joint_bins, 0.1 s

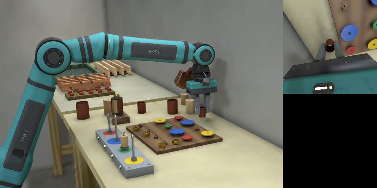R joints -3 19 80 0 81 -93, 849 37 59, 0 0 -100, -100 -9 0, 26. Camera 338 -1430 517, 18 95 -24, 98 -19 -5

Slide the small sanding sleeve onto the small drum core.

131 121 135 128 128 132 58
